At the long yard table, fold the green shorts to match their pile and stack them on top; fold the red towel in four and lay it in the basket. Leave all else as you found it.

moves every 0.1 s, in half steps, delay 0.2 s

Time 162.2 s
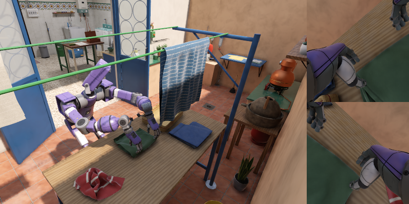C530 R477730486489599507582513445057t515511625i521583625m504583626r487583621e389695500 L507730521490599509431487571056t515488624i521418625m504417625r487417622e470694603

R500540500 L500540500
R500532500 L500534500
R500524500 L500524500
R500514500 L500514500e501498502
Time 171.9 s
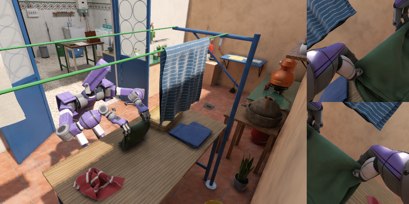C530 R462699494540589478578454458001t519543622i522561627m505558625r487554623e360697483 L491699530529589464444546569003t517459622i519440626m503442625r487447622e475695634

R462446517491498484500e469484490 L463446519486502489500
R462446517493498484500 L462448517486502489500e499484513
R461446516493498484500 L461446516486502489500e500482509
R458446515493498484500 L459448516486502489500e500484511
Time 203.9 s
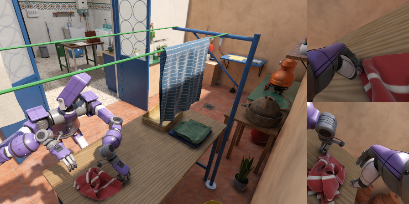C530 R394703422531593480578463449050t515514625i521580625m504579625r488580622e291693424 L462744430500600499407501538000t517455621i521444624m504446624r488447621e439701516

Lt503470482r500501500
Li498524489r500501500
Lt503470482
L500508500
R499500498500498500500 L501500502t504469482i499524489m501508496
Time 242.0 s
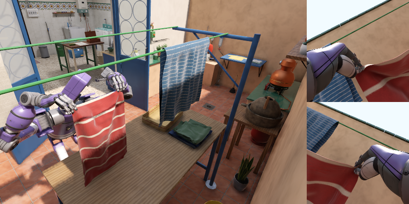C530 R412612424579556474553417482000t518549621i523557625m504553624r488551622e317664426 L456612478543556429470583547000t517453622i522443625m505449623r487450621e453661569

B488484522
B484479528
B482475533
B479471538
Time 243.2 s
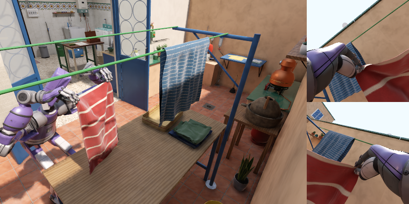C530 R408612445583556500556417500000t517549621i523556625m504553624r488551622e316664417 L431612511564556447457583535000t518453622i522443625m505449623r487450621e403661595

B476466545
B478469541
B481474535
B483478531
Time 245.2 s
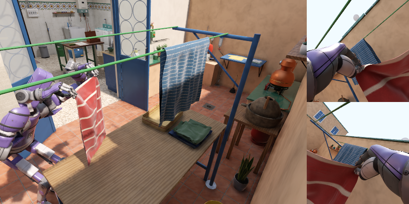C530 R400612460580556520554417514000t517549621i523556625m504553624r488551622e318664410 L407612529575556463450583524000t518452622i522443626m505449622r487450621e356661604

hold
hold
hold
hold
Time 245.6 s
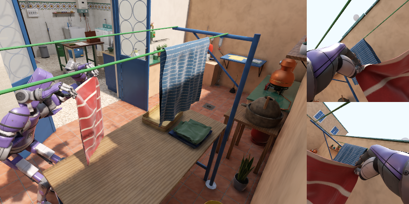C530 R400612460580556520554417514000t517549621i523556625m504553624r488551622e318664410 L407612529575556463450583524000t518452622i522443626m505449622r487450621e355661604

hold
hold
hold
hold
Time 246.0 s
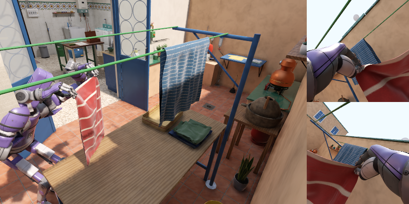C530 R400612460580556520554417514000t517549621i523556625m504553624r488551622e318664410 L407612529575556463450583524000t518452622i522443626m505449622r487450621e355661604

hold
hold
hold
hold
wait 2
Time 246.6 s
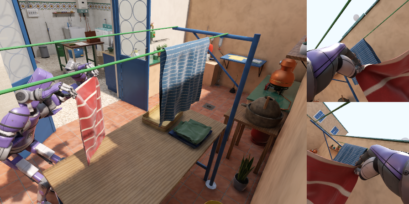C530 R400612460580556520554417514000t517549621i523556625m504553624r488551622e318664410 L407612529575556463450583524000t518452622i522443626m505449622r487450621e356661604

hold
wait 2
R504502498 L504504500
R508508499 L509508500
R516514497 L517514499
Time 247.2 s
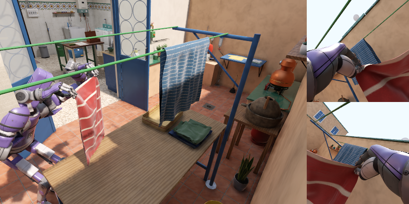C530 R400612460580556520554417514000t517549621i523556625m504553624r488551622e318664410 L407612529575556463450583524000t518452622i522443626m505449622r487450621e356661604

R524520496 L523520498501500502500
R531526495499500503500 L530524499
R533530496 L533528500
R533530496 L535530500
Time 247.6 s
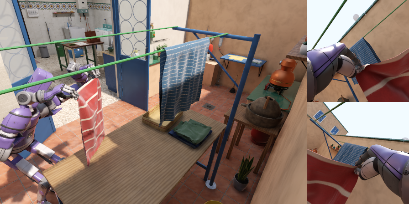C530 R403615459580556520554417514000t517549621i523556625m504553624r488551622e319666410 L410615529574556464449583524000t518452622i522443626m505449622r487450621e356663604

R532530494 L534532498503500501500
R532532494501500502500 L532532499
R532532494 L532532499501500502500
R532532494499500503500 L532530499501500502500
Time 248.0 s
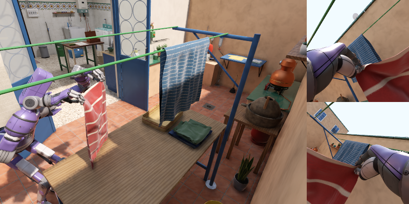C530 R411622458580557520555418514000t517549621i523556625m504553624r488551622e322670411 L418622529574557464449582525000t518452621i522443626m505449622r487450621e358669604

R531530495 L531530497501500502500
R531532497499500503500 L531532497501500502500
R531532497 L530532498501500502500e503512501
R531534497499500503500 L531534497e500510504
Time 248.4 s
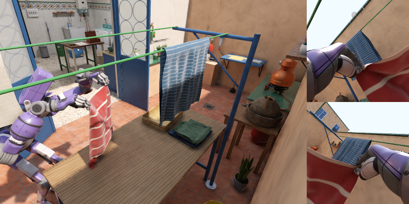C530 R417628457579558520557419514000t517549621i523556625m504553624r488551622e323673411 L425628528573558465448581526000t518452621i522443626m505449622r487450621e359671604

R531534495 L531532497501500502500e504510498
R531532495 L530532498
R531534495499500503500e509508505 L530534498502500504500
R526528499e503504503 L528530498
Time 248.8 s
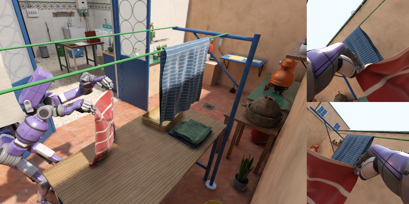C530 R424635456578560519558420515000t517549621i523556625m504553624r488551622e325676412 L431635528572560465447580526000t518452621i522443626m505449622r487450621e360674604

R522524499 L523526498
R514518498501500502500 L514518498
R510512498 L508510499501500502500
L504504498
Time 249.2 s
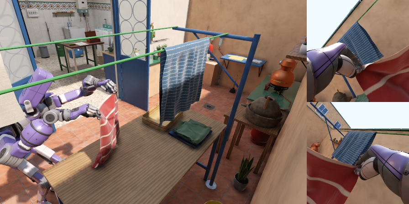C530 R430642455577561519559421515000t517549621i523556625m504553624r488551622e327678413 L437642527571561465445579527000t518452621i522443626m505449622r487450621e361678604

hold
R500500500 L500500500
hold
hold
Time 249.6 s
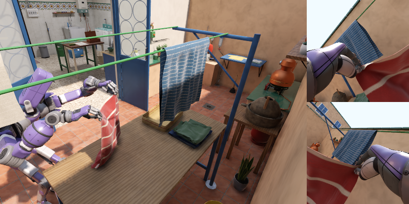C530 R431643455577561519560421514000t517549621i523556625m504553624r488551622e327679413 L438643527571562465445579527000t518452621i522442626m505449622r487450621e361678603

hold
hold
hold
hold
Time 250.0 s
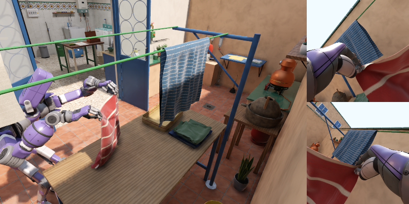C530 R431643455577561519560421514000t517549621i523556625m504553624r488551622e327679413 L438643527571562465445579527000t518452621i522442626m505449622r487450621e361678603

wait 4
B502500500
B510501500
B525503500
B540505500
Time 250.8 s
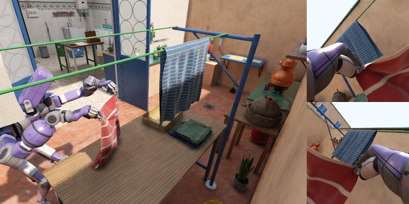C530 R431643455577561519559421515000t517549621i523556625m504553624r488551622e328679413 L438643527571562465445579527000t518452621i522442626m505449622r487450621e361678603

B550507500
B554507500
B551506500
B542505500
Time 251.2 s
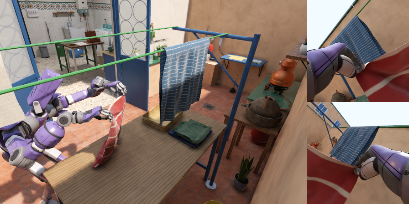C530 R449644453577561519560421514000t517549621i523556625m504553624r488551622e343679412 L457643525571562465444579527000t518452621i522442626m505449622r487450621e376678602

L496498500 B528503500
B512501500
hold
hold
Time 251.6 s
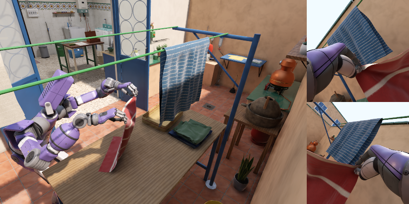C530 R466644451576562519560421514000t517549621i523556625m504553624r488551622e361679410 L474644523570562465444578527000t518452621i522442626m505449622r487450621e395678600

hold
hold
hold
hold
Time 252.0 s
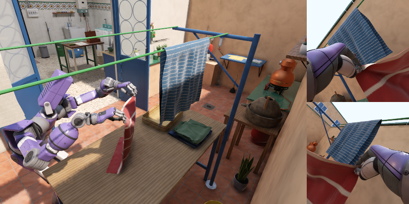C530 R465643451577561519560421515000t517549621i523556625m504553624r488551622e361679410 L472643523571562465445579527000t518452621i522442626m505449622r487450621e395678600

hold
hold
hold
hold
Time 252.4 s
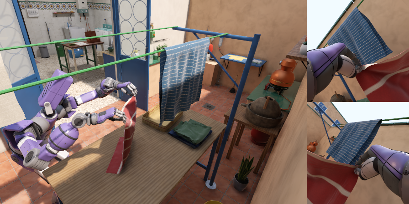C530 R465643451577561519560421514000t517549621i523556625m504553624r488551622e361679410 L472643523571562465445579527000t518452621i522442626m505449622r487450621e395678600

hold
hold
hold
hold
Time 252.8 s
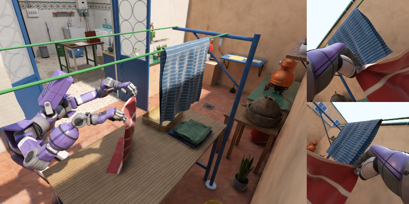C530 R465643451577561519560421514000t517549621i523556625m504553624r488551622e361679410 L472643523571562465445579527000t518452621i522443626m505449622r487450621e395678600

hold
hold
hold
hold
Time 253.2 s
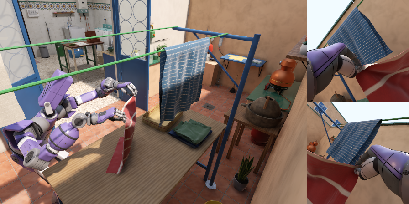C530 R465643451577561519560421514000t517549621i523556625m504553624r488551622e361679410 L472643523571562465445579527000t518452621i522443626m505449622r487450621e395678600

hold
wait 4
R504504498 L504504500
R508508499 L509508500
R517516499 L517514499501500502500
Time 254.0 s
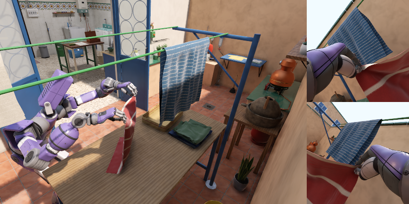C530 R465643451577561519560421515000t517549621i523556625m504553624r488551622e361679410 L472643523571562465445579527000t518452621i522443626m505449622r487450621e395678600

R523520498499500503500 L523520498
R529526496 L528528498
R531530497499500503500 L530532498501500502500
R533536496499500503500 L534534498
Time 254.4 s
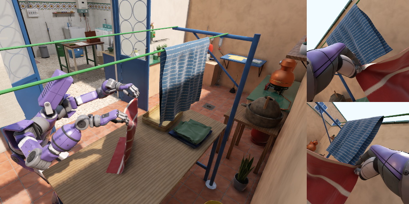C530 R469647451576562519560422515000t517549621i523556625m504553624r488551622e363680411 L476647523570562466444578528000t518452621i522442626m505449622r487450621e396679599

R533534496499500503500 L533534496501500502500
R531534495499500503500 L531536497502498504500
R529534496499500503500 L530534498
R530536498499500503500 L530534498501500502500
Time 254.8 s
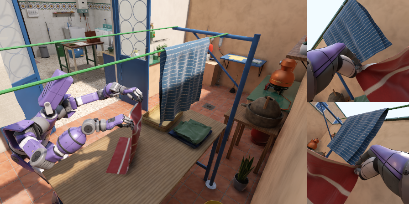C530 R476654450575564518562423515000t517549621i523556625m504553624r488551622e366682414 L483654522569564466443577528000t518452621i522442626m505449622r487450621e397682597

R530534498499500503500 L530534498501500502500
R529536496499500503500 L530536498501500502500
R529538496499500503500 L528538498501500502500
R529538496499500503500 L528538498502500504500e505506491
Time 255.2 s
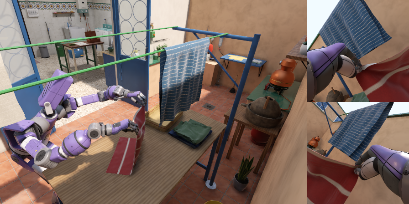C530 R482662449573566518564424516000t517549621i523556625m504553624r488551622e369684417 L489662522568565467441576529000t518452621i522442626m505449622r487450621e399685595

R528536498499500503500 L528536498e505502491
R527536497499500503500 L527536497501500502500
R527540497499500503500 L527540497502500504500
R524540496500500504500 L526540499
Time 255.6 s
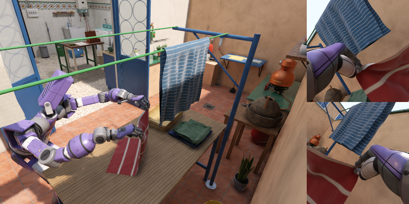C530 R488670448572567518565426516000t517549621i523556625m504553624r488551622e372687421 L496670522567567467440574529000t518452621i522442626m505449623r487450621e400687593

R523538498 L523536498501500502500
R523536498499500503500 L523538498502498504500
R525538497499500503500 L523540498
R523536496499500503500 L522536499501500502500
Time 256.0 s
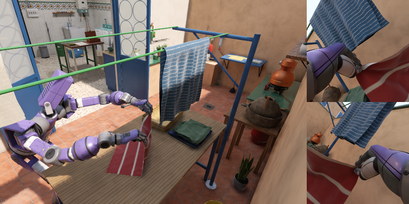C530 R493679448570569518567428517000t517549621i523556625m504553624r488551622e375689425 L501678521565569468438573530000t518452621i522442626m505449623r487450621e401689590

R519532498499500503500 L519530498
R511520500 L513520499501500502500
R506512499 L506512499
L502504499
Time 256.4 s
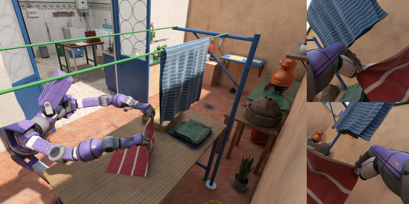C530 R498686447569570517568429517000t517549621i523556625m504553624r488551622e378690431 L505686521564570469437571530000t518452621i522442626m505449623r487450621e402692587

hold
R500500500 L500500500
hold
hold
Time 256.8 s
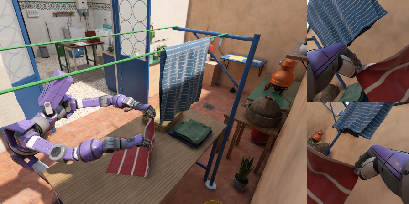C530 R498687447569570517568429517000t517549621i523556625m504553624r488551622e378691432 L506687521564571469436571531000t518452621i522442626m505449623r487450621e403692586

hold
hold
L498498501
hold
hold
L500500500
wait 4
R496502500 L496502500
R489502500 L489504500
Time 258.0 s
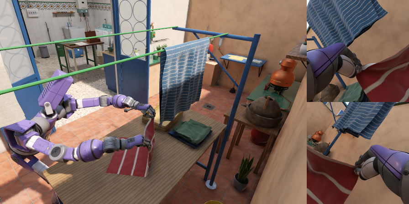C530 R498687447569570517568429517000t517549621i523556625m504553624r488551622e378691432 L506687521564570469436571531000t518452621i522442626m505449623r487450621e403692586

R479506498499500503500e482504466 L479506503503500501500
R471508500 L470508502
R462510499499498503500 L464512503502500504500
R457516502500498504500 L460514503
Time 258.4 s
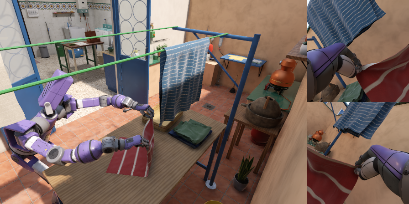C530 R495688447568571517569430517000t517549621i523556625m504553624r488551622e376692428 L503688521564571470436570531000t518452621i522442626m505449623r487450621e402693588

R456516500 L458516504502500504500
R459516501500500504500 L460518503502500504500e485506529
R459518501498500505500 L460520503502500505500
R457518502498498505500 L458520504502500505500
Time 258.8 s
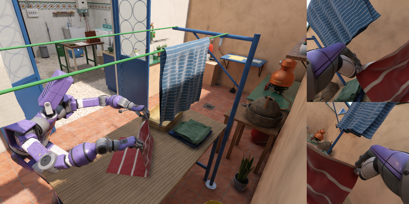C530 R486691447567573517570431518000t517549621i523556625m504553624r488551622e370695418 L494691522562573470435569532000t518452621i522442626m505449623r487450621e399696594

R460520503498498505500 L460520505502500505500
R460522503499500507500 L460520505502500505500
R462522504499500507500 L464522503502500505500i497525488
R464522503499500507500 L464524503503500507500
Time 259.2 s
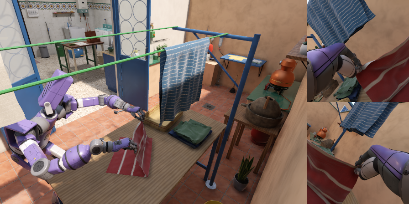C530 R477695448564575516573434519000t517549621i523556625m504553624r488551622e363698411 L485695523559575472432566533000t518452621i522442626m505449623r487450621e396698600

R464524503499500507500 L462526504504500509500
R464526503497500508500e476502480 L464526503503500507500
R465528505498498510500 L464526503503500507500
R467526504498498510500 L467528504504500509500
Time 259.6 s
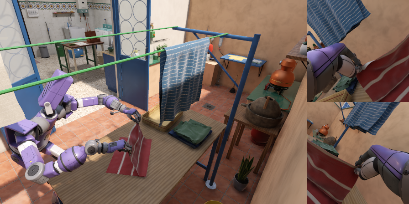C530 R468701448560579514577439520000t518549620i523557625m504553624r488551622e357701406 L476701523555579474429561534000t518452621i523442626m505449623r487450621e392700605

R467530504498500510500 L467528504504502509500
R467530504498500510500 L469528503504502509500
R469530503498500510500 L469530503504500509500
R469530503498500510500 L468530501503500507500e492498510
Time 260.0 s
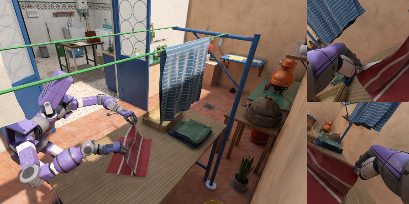C530 R462707449555583514580444521000t518549620i523557625m504553624r488551622e353702403 L469707524551582475426557536000t518452621i523442626m505449623r487450621e390701608

R469532503497500508500 L469530503503500507500
R470532502499500507500 L469530503504500509500
R470532502500498509500 L470534502506500508500
R470534502499498512500 L470536502506500508500
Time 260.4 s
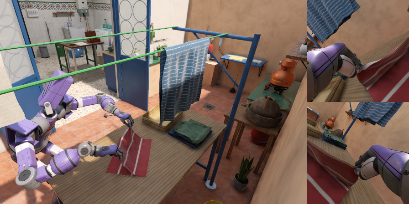C530 R454714450549586512584449521000t518550620i523557625m504553624r488551622e348705400 L461714525545586478422550537000t518452621i523442626m505449623r487450621e387701611

R473534503498500510500 L473534503504500509500
R473534503497500508500 L475534503504500509500
R473536503498500510500 L475536503504500509500
R477534502498500510500e489500494 L475536503504500509500
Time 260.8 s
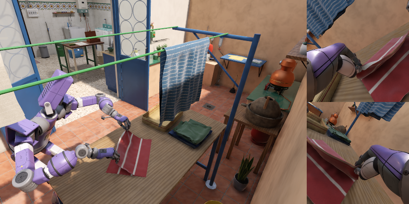C530 R448721450544589511586455522000t518550620i523557625m504553624r488551622e346706399 L456721526541589481420545539000t518452621i523442626m505449623r487450621e386702612

R479530503497500508500e491498495 L477530504503500507500
R481528502497500508500 L481528502503500507500
R486522502499500507500 L487522501502500505500
R491514500 L491512500502500504500
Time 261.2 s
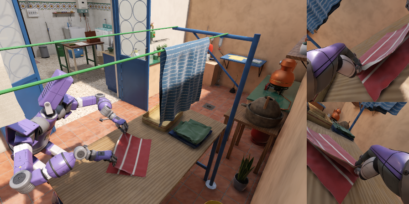C530 R443729451538592509589461523000t518550620i523557625m504553624r488551622e342707397 L450729527535592483417539540000t518452621i523442626m505449623r487450621e384704614

L496506500
hold
hold
hold
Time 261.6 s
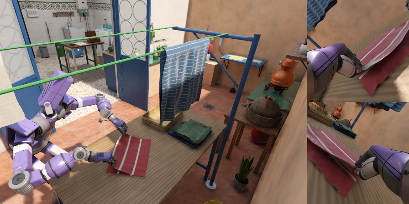C530 R441731451536593509590463523000t518550620i523557625m504553624r488551622e342707397 L449731527533593484416537540000t518452621i523442626m505449623r487450621e384704614

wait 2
R498504501 L498502501
R498506501499500503500 L498506501
R494512501 L494512501501500502500
R492518501499500503500 L492518501502500504500
R489522500498500505500 L490522502502500505500
